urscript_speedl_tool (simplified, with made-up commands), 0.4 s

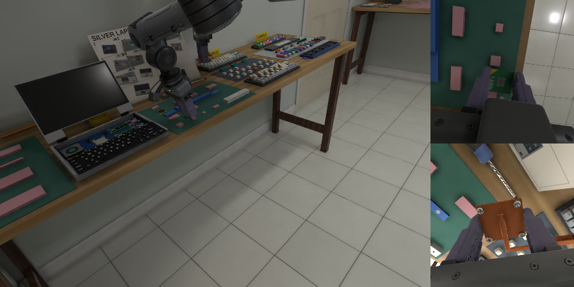R -81 337 1201, 0 100 0, -29 0 96, 59. L -123 401 814, 23 95 20, 66 0 -75, 34. Base. Camera 446, -5 55 83, 100 8 0

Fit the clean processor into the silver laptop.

right: speedl(in_tool([0.000, 0.000, 0.000, 0.00, 0.00, 0.00]), a=5)
right: rq_move(111)
left: speedl(in_tool([-0.025, -0.018, -0.026, 0.07, 0.00, -0.21]), a=5)
left: rq_move(170)
set_base([0.000, 0.000, 0.000])
